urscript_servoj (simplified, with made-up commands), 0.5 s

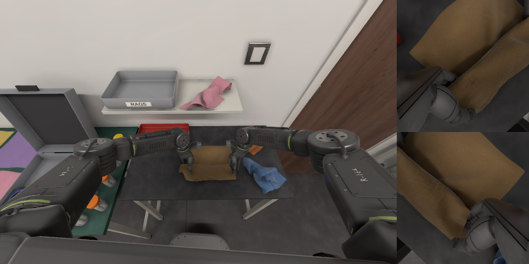R joints 70 25 -115 64 108 -61 28, 437 -142 33, -82 6 -57, 57 17 -80, 21, tips 12 23 104, 18 57 105, 3 56 105, -10 56 102, -23 58 92. L joints 57 23 -91 72 82 -67 51, 425 54 34, -76 -18 -63, -65 7 76, 30, tips 13 -18 104, 17 -60 105, 3 -61 105, -10 -60 103, -23 -63 92. Torso joints 842. Base. Camera 131 4 706, 63 4 -78, 6 -100 0
right: servoj([1.2215, 0.4448, -2.0077, 1.1167, 1.8838, -1.0661, 0.4825])
right: rq_move(188)
right: set_thumb([0.012, 0.023, 0.104])
right: set_index([0.018, 0.057, 0.105])
right: set_middle([0.003, 0.056, 0.105])
right: set_ring([-0.010, 0.056, 0.102])
right: set_little([-0.023, 0.058, 0.092])
left: servoj([0.9878, 0.4045, -1.5888, 1.2525, 1.4262, -1.1705, 0.8964])
left: rq_move(161)
left: set_thumb([0.013, -0.018, 0.104])
left: set_index([0.017, -0.060, 0.105])
left: set_middle([0.003, -0.061, 0.105])
left: set_ring([-0.010, -0.060, 0.103])
left: set_little([-0.023, -0.063, 0.092])
set_torso([0.842])
set_base([0.000, 0.000, 0.0000])

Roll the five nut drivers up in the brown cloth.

right: servoj([1.2176, 0.4805, -1.9975, 1.1077, 1.8841, -1.0780, 0.4390])
right: set_thumb([0.012, 0.022, 0.104])
right: set_index([0.017, 0.057, 0.105])
right: set_middle([0.003, 0.057, 0.106])
right: set_ring([-0.010, 0.057, 0.102])
right: set_little([-0.023, 0.057, 0.092])
left: servoj([0.9812, 0.4703, -1.5804, 1.2933, 1.4297, -1.1711, 0.8686])
left: rq_move(167)
left: set_thumb([0.012, -0.019, 0.104])
left: set_index([0.017, -0.059, 0.105])
left: set_middle([0.003, -0.060, 0.105])
left: set_little([-0.023, -0.062, 0.092])
